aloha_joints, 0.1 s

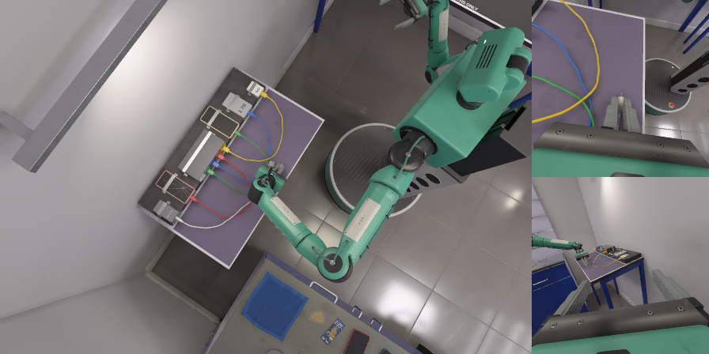R joints 7 14 26 133 -83 88 -34, 440 -225 1055, 40 92 -7, 92 -40 -2, 110. L joints 85 100 -107 106 -48 65 -95, 384 481 872, 8 -68 -73, -99 -12 0, 10. Torso joints 602. Base. Camera 243 712 2238, 11 -12 -99, -75 -66 -1
[1.480, 1.743, -1.863, 1.859, -0.843, 1.132, -1.657, 0.09, 0.117, 0.246, 0.447, 2.326, -1.456, 1.530, -0.595, 1.00, 0.602, 0.000, 0.000, 0.000]

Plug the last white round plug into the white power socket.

[1.491, 1.786, -1.814, 1.858, -0.844, 1.141, -1.585, 0.00, 0.117, 0.247, 0.448, 2.326, -1.455, 1.530, -0.595, 1.00, 0.601, 0.000, 0.000, 0.000]
